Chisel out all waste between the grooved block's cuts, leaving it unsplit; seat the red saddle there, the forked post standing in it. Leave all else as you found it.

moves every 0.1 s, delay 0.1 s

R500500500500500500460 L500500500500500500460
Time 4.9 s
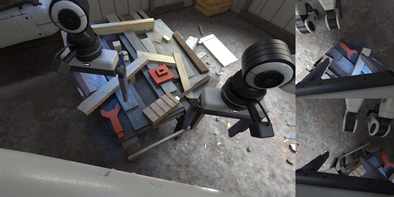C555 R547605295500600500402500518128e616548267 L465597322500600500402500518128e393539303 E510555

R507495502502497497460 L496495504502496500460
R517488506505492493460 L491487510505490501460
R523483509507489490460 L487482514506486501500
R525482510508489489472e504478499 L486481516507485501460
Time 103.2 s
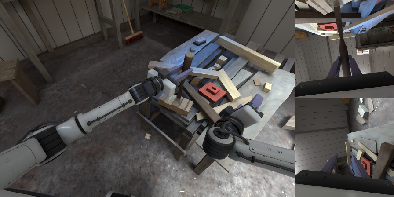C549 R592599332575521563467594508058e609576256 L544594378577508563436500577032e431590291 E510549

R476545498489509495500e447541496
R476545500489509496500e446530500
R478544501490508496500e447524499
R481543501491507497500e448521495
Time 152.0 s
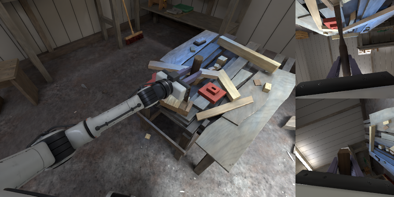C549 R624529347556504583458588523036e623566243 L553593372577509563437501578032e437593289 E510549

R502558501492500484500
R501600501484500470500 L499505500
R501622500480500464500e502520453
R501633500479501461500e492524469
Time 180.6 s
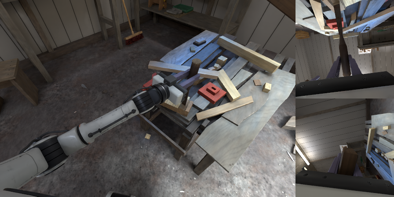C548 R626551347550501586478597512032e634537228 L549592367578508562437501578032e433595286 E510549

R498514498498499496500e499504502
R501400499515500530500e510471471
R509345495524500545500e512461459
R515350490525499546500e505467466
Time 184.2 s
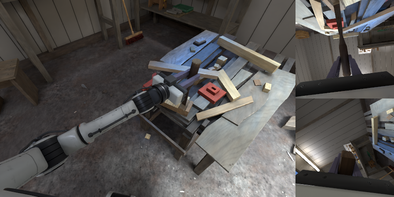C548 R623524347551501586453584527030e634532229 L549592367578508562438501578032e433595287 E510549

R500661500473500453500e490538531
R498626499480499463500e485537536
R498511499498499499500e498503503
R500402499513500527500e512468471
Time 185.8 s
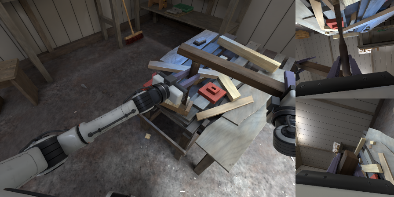C549 R623575347551499586501600501031e632544236 L549592367578508562438501578032e432595286 E510549

R497352499524499544500
R497415498514499527500
R500496500501500504500
R503582502487501477500e500516499
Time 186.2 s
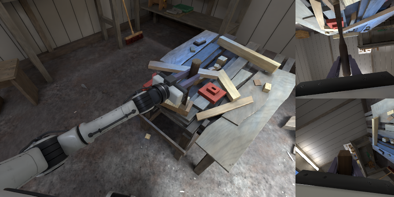C548 R623520347550501586450582528030e634531230 L549592367578507562438501578032e433595286 E510549

R501642502477500458500e498528508
R500662500474500453500e492539526
R498644499477500459500e484544539
R498538499494500492500e496511510
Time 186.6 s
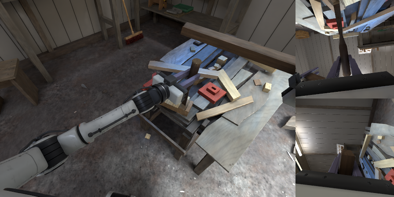C549 R624560347551500586490599506030e633542235 L549592367578508562438501578032e432595287 E510549

R500423499510500523500e510474476
R499420500
R497503499498499498500
R500540500493500489500
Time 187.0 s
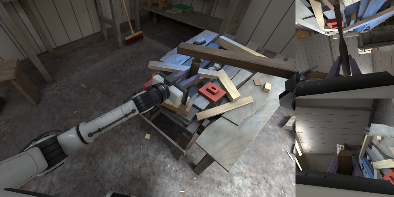C548 R623562347551500586490599506032e634540233 L549592367578507562438501578032e433595287 E510549

R500522500
R500502500499500499500
hold
R500500500
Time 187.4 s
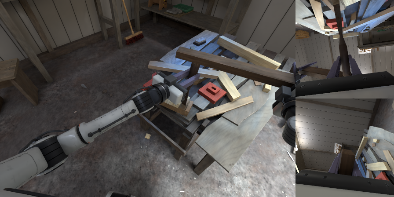C548 R623572347551500586500600500030e632543235 L549592367578508562438501578032e432595287 E510549

R501474500504501507500
R504438499510502518500
R512396495517503532500e508472474
R521370489523501543500e507467467 Le500499500
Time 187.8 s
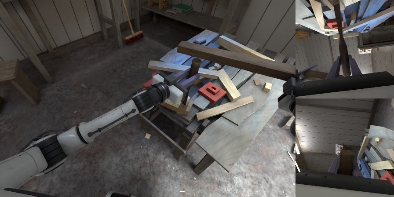C549 R624565347552500585494600503031e633540232 L549592367578508562438501578032e432594287 E510549

R515411490517500530500
R494524502497499496500
R482619513480500467500
R485659510473500453500e489538544
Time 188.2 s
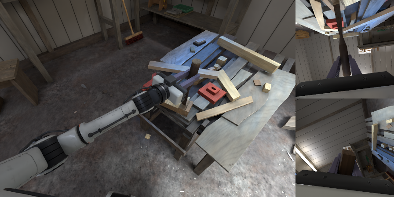C548 R630526343553501585456586527031e635534225 L549592367578507562438501578032e433595287 E510549

R493638501478499458500e485539541
R498526498496499493500e497506507
R501410498512500528500e510472473
R510349495522500542500e514459457
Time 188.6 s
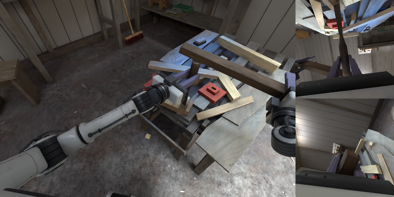C549 R624579346553499585503600499033e631545237 L549592367578508562438501578032e432594286 E510549

R520349488524500545500e508466460
R511428492512500523500e503484481
R489547505492499487500e497507511
R482632514479500463500e493528535
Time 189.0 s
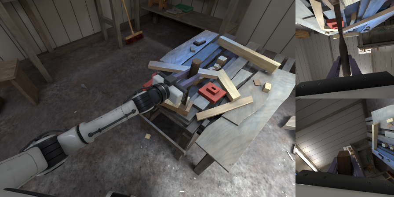C548 R630525343553502585455586526030e635532224 L549592367578507562438501578032e433595287 E510549

R487661509473500452500e488542545
R494622500480500463500e486538537
R498500498501499500500e500500499
R498416499513500525500e510474476
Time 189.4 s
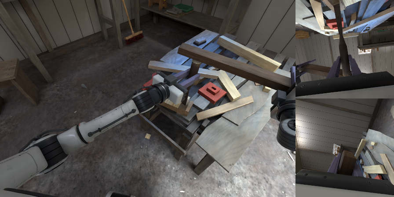C549 R624580347554499584508600496035e631546239 L549592367578508562437501578032e432594287 E510549

R496455500505500512500e504487490
R495533502494499491500e497510509
R499546501493499488500e495513512
R499516500
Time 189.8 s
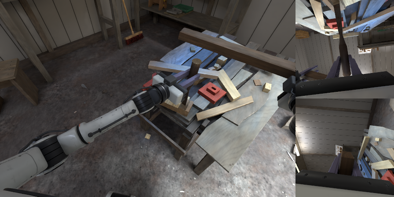C549 R623569347553501585496600501030e632542235 L549592367578508562438501578032e432594287 E510549

hold
R500503500
hold
R493496503
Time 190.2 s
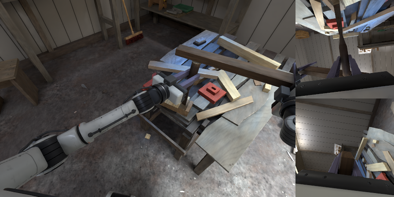C549 R623573347553500585500600500030e632543237 L549592367578508562438501578032e432595287 E510549

R481485508
R467482513
R458488516501501502500
R453494518e479507543
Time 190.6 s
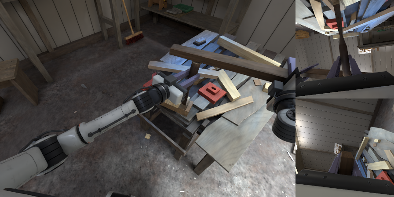C549 R616568350553500585503600498030e630544243 L549592367578508562438501578032e432595287 E510549

R452497519502499504500e475507542
R461503516502498504500e478506532
R477515509e484511518
R491518503500499501511e493510506
